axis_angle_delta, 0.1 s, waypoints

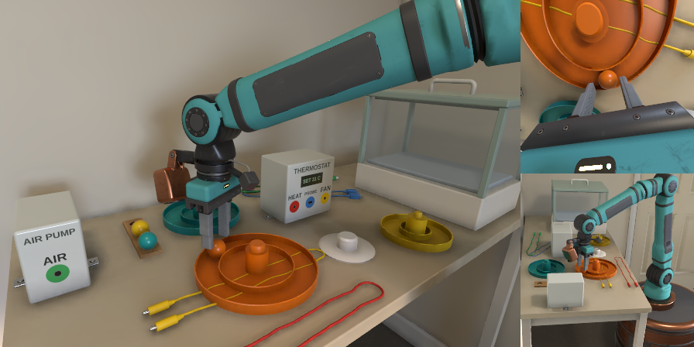R 601 284 48, 0 0 -100, -50 86 0, 44. Camera 107 513 349, 79 -53 -31, -55 -84 3

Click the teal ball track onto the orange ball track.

position: 4.8 -0.7 3.3; rotation: -0.02 0.03 1.00 4.8; gripper: 6.8
